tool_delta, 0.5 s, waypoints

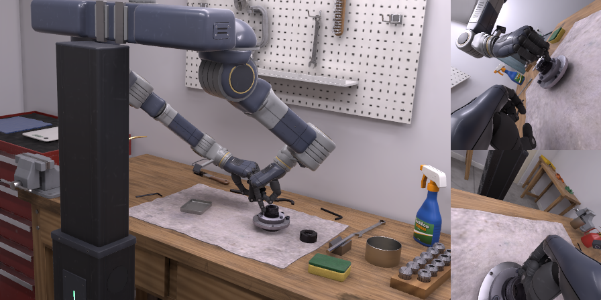R 137 611 1632, 0 100 0, -98 0 -20, 0, tips 21 44 80, 18 43 123, 6 43 74, -10 40 66, -22 39 60. L 124 621 1789, 52 86 -1, -67 41 62, 8, tips 17 -31 106, 18 -64 107, 7 -44 74, -10 -40 66, -21 -39 59. Base. Camera 677, 1 26 97, 100 -4 0

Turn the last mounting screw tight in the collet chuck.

R508499509500501634500t500500500i498510504m500500500r500500500l500500500 L500499500500500500501t500500500i500500500m500500500r500500500l500500500 B500500500
